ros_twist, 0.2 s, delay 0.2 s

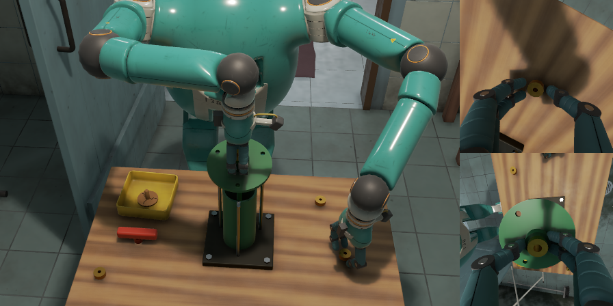R 504 10 270, -18 3 -98, 98 -11 -18, 31, tips 0 -24 145, 12 24 146, -12 24 146. L 561 249 20, -15 -4 -99, 94 31 -16, 32, tips 0 25 145, 12 -24 147, -12 -24 147. Base. Camera 1347 -26 1049, -74 1 -67, 3 100 -1

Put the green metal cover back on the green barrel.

right_twist: {linear: {x: 0.001, y: -0.001, z: -0.021}, angular: {x: 0.00, y: 0.00, z: 0.00}}
right_gripper: {position: 0.016}
right_thumb: {thumb_x: 0.000, thumb_y: 0.000, thumb_z: 0.000}
right_index: {index_x: 0.000, index_y: 0.000, index_z: 0.000}
right_middle: {middle_x: 0.000, middle_y: 0.000, middle_z: 0.000}
left_twist: {linear: {x: 0.000, y: 0.000, z: 0.000}, angular: {x: 0.00, y: 0.00, z: 0.00}}
left_gripper: {position: 0.034}
left_thumb: {thumb_x: 0.000, thumb_y: 0.000, thumb_z: 0.000}
left_index: {index_x: 0.000, index_y: 0.000, index_z: 0.000}
left_middle: {middle_x: 0.000, middle_y: 0.000, middle_z: 0.000}
cmd_vel: {linear: {x: 0.000, y: 0.000}, angular: {z: 0.00}}
